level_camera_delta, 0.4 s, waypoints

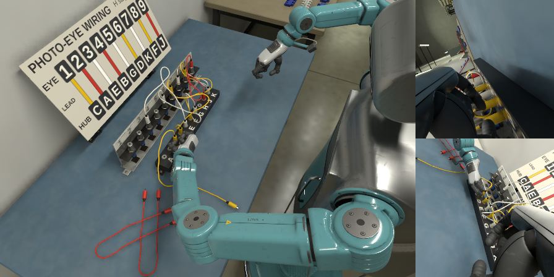R 207 716 813, 0 100 0, -94 0 -34, 14, tips 17 27 106, 18 67 107, 6 43 74. L -118 855 640, -63 41 66, -72 3 -69, 9, tips 17 -30 106, 18 -64 108, 7 -43 66. Base. Camera 909, 0 80 60, 100 0 0

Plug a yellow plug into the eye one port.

R500500500500500500500t500500500i500500500m500500499 L598403420500500500505t500504500i500496500m500500508 B500500500
